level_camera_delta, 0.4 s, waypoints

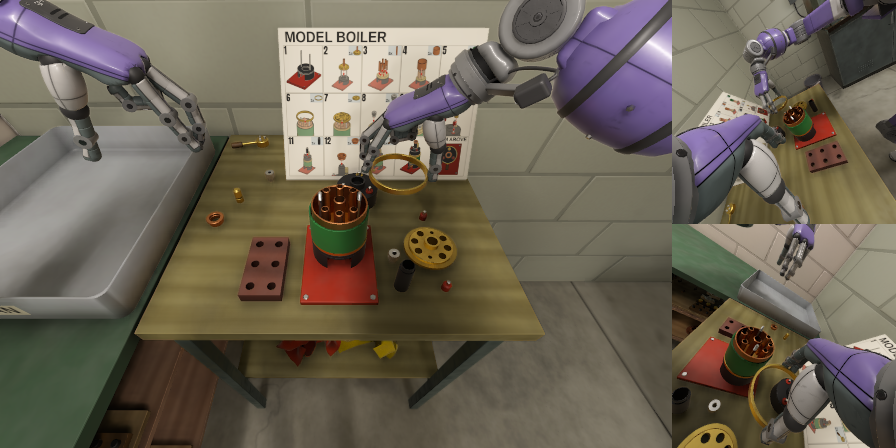R 102 265 357, -2 100 1, -96 -2 27, 87, tips 15 -3 125, 23 100 126, 6 99 125, -11 43 56. L -224 177 286, 0 100 0, -97 0 -26, 96, tips 15 10 124, 24 -102 126, 6 -104 126, -10 -40 66. Base. Head 0 48. Camera 411, 0 74 67, 100 0 0

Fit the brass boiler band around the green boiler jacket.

R420452454500499501485t500523501i500491502m500486500r500500500 L500500500500500500499t500500500i500498500m500500500r500500500
